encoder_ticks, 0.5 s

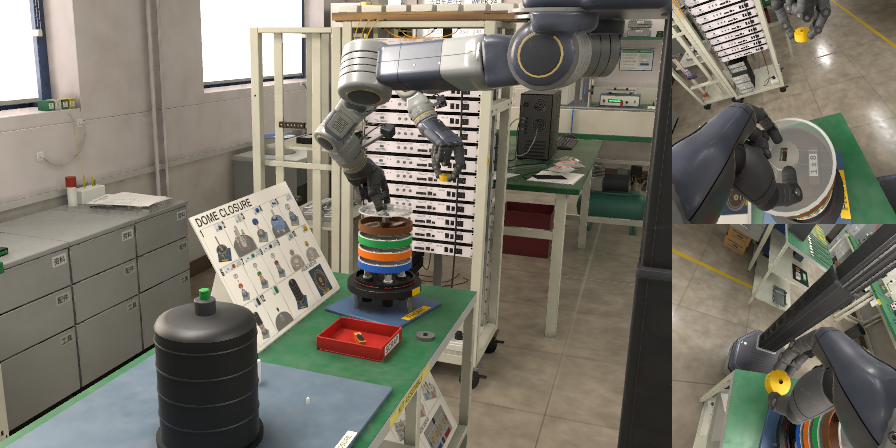R joints 54 86 -105 66 111 -107 -149, 410 -364 287, 0 0 -100, -95 32 0, 24, tips 15 25 124, 24 64 125, 6 64 125, -10 43 56, -22 42 51. L joints -5 82 -117 45 -29 50 131, 479 -143 236, -37 -7 -93, -20 98 1, 19, tips 18 -23 107, 17 -69 108, 7 -44 65, -10 -42 58, -22 -41 53. Torso joints 770. Base. Camera -111 1341 611, 42 -87 -25, -90 -44 0
2665,3028,856,2800,3312,831,354,24,15,25,124,24,64,125,6,64,125,-10,43,56,-22,42,51,1993,2977,716,2558,1716,2613,3541,19,18,-23,107,17,-69,108,7,-44,65,-10,-42,58,-22,-41,53,770,0,0,2048

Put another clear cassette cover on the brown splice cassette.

2664,3027,856,2797,3312,831,352,9,17,42,120,22,53,121,6,58,123,-11,43,56,-21,42,51,1983,2956,718,2533,1715,2613,3526,15,17,-25,106,18,-66,107,7,-44,65,-10,-42,57,-22,-41,52,770,0,0,2048
